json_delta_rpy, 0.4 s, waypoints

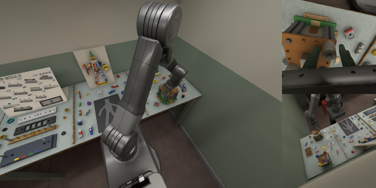R 291 -428 136, 17 4 -99, -27 96 0, 44. Base. Camera -99 -32 743, 58 -25 -77, -39 -92 0

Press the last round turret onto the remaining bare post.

{"arm": {"position": {"x": 1.3, "y": -3.0, "z": 41.1}, "rotation": {"roll": 0.0, "pitch": 0.1, "yaw": 0.5}}, "base": {"forward": 0.0, "left": -0.1, "turn_left": 0.0}}
